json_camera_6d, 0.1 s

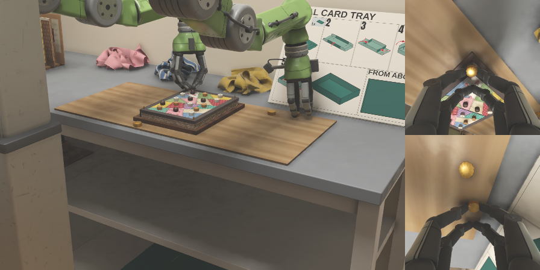R 267 -67 1408, 15 94 31, 31 -35 89, 19, tips 18 -15 147, 18 20 146, -18 7 146, -18 -7 146. L -35 -146 1521, 3 97 23, 98 -8 19, 19, tips 18 15 147, 18 -19 147, -18 -7 146, -18 7 146. Base. Camera 476, 0 -93 -37
{"right": {"position": [0.267, -0.067, 1.408], "rotation": [-0.939, 0.035, 0.341, 0.309, -0.347, 0.886], "gripper": 0.019, "thumb": [0.018, -0.015, 0.147], "index": [0.018, 0.020, 0.146], "middle": [-0.018, 0.007, 0.146], "ring": [-0.018, -0.007, 0.146]}, "left": {"position": [-0.035, -0.146, 1.521], "rotation": [-0.204, -0.215, 0.955, 0.979, -0.076, 0.192], "gripper": 0.019, "thumb": [0.018, 0.015, 0.147], "index": [0.018, -0.019, 0.147], "middle": [-0.018, -0.007, 0.146], "ring": [-0.018, 0.007, 0.146]}, "base": [0.000, 0.000, 0.000]}

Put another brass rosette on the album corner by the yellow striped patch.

{"right": {"position": [0.267, -0.066, 1.409], "rotation": [-0.939, 0.036, 0.341, 0.309, -0.346, 0.886], "gripper": 0.004, "thumb": [0.018, -0.012, 0.145], "index": [0.018, 0.016, 0.146], "middle": [-0.018, 0.005, 0.145], "ring": [-0.018, -0.004, 0.145]}, "left": {"position": [-0.034, -0.144, 1.522], "rotation": [-0.204, -0.214, 0.955, 0.979, -0.076, 0.192], "gripper": 0.004, "thumb": [0.018, 0.013, 0.146], "index": [0.018, -0.018, 0.146], "middle": [-0.018, -0.005, 0.146], "ring": [-0.018, 0.005, 0.145]}, "base": [0.000, 0.000, 0.000]}
